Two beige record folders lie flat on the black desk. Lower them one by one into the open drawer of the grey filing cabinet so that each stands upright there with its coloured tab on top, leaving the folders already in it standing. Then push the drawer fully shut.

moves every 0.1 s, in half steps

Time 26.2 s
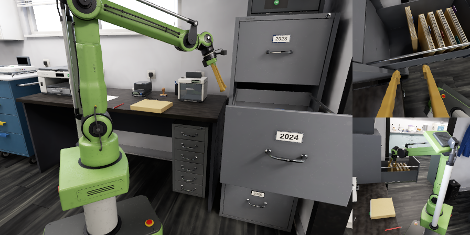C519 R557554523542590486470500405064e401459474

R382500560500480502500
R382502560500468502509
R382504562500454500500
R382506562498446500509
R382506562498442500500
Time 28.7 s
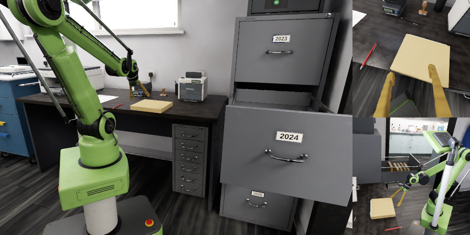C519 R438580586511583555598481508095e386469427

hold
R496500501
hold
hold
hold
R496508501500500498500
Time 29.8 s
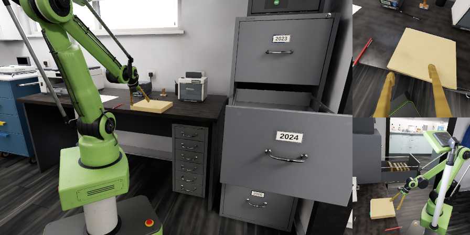C519 R438589587512583554598481508095e390465437

R498526498
R498516498
hold
hold
hold
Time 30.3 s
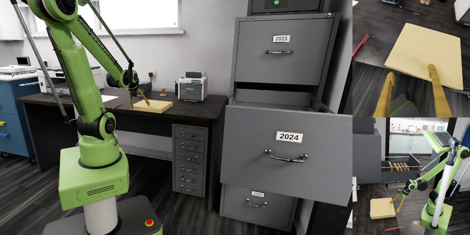C519 R438595587512583554598481508095e391464441

R496500499
R498502498500498498500
R498504500500502498500
R499506504500508500500
R498506509500514500500
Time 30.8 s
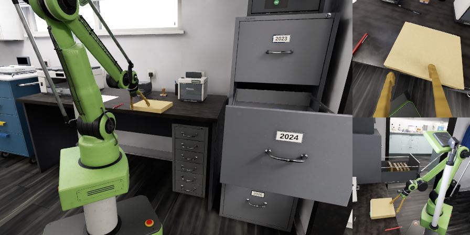C519 R438596587514583554598480505095e392463443

R498504511500524500500
R499504513500530500500
R501506516500534500500
R504506520500536500500
R505504522500536502500
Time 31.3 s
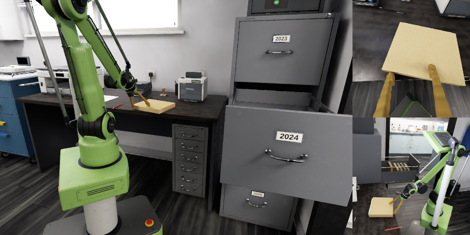C519 R439597591528583549596479481096e398461450

R507504523501536504500
R509506521501534504500
R509506521500534502500
R511506522500536502500
R513506522501536504500
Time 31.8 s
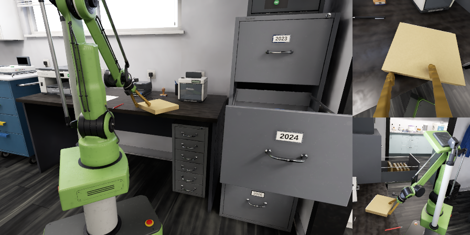C519 R442597597544582535582478447096e401459465

R516506517503536503500
R516506517503536503500
R517506515503536503500
R519506514503538503500
R521506512502538502500
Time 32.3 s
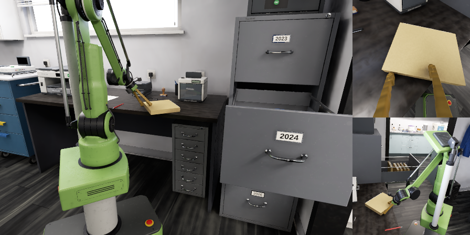C519 R447597601554582519559479422096e402459481

R522506510502536502500
R524506505505536503500
R527506502504536501500
R529506502502536502500
R531506500504536501500
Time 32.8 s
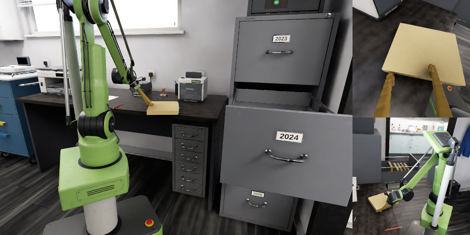C519 R453597602558582502533479408096e403460494

R530506498504536501500
R531506493504536501500
R535506491504536501500
R534506489504534501500
R534506489504532499500
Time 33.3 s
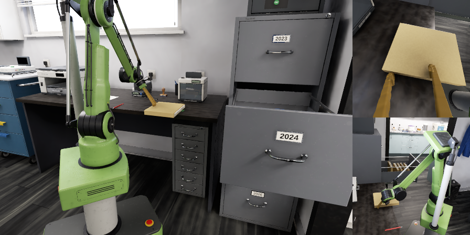C519 R463597600554582481497479402096e406462503

R528506488504528499500
R521506491504518499500
R513506495504510499500
hold
hold
